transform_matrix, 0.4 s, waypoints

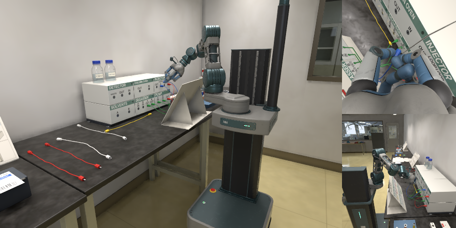R -61 -543 1036, 47 -52 -72, -87 -42 -26, 0, tips 0 -26 160, 5 0 151, 0 -12 139, 23 0 98. Base. Camera 1212 336 1250, -80 -53 -29, -55 83 -2
matrix: 0.166 -0.869 0.465 -0.061 -0.748 -0.419 -0.515 -0.543 0.643 -0.263 -0.720 1.036; gripper: 0.000; thumb: 0.000 -0.026 0.160; index: 0.005 0.000 0.151; middle: 0.000 -0.012 0.139; ring: 0.023 0.000 0.098
base: 0.000 0.000 0.000

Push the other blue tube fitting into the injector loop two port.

matrix: -0.102 -0.962 0.254 -0.163 -0.757 -0.091 -0.647 -0.570 0.646 -0.258 -0.719 1.018; thumb: 0.000 0.003 0.145; index: -0.010 0.000 0.140; middle: 0.000 -0.006 0.144
